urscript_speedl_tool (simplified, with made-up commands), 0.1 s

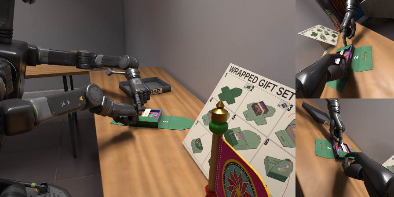R -84 430 829, 17 97 16, 72 -23 65, 0, tips 33 78 95, 28 113 120, 5 40 64, -10 38 59, -22 37 55. L -48 438 1020, 8 98 -19, -38 20 90, 0, tips 33 -78 95, 29 -110 121, 6 -40 64, -10 -38 58, -22 -37 55. Base. Camera 1211, -1 35 94, 100 2 0

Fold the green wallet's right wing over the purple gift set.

right: speedl(in_tool([0.000, 0.000, 0.000, 0.00, 0.00, 0.00]), a=5)
right: rq_move(255)
right: set_thumb([0.000, 0.000, 0.000])
right: set_index([0.002, -0.012, 0.008])
right: set_middle([0.000, 0.000, 0.000])
right: set_ring([0.000, 0.000, 0.000])
right: set_little([0.000, 0.000, 0.000])
left: speedl(in_tool([0.000, 0.000, 0.000, 0.00, 0.00, 0.00]), a=5)
left: rq_move(255)
left: set_thumb([0.000, 0.000, 0.000])
left: set_index([0.000, 0.000, 0.000])
left: set_middle([0.000, 0.000, 0.000])
left: set_ring([0.000, 0.000, 0.000])
left: set_little([0.000, 0.000, 0.000])
set_base([0.000, 0.000, 0.00])
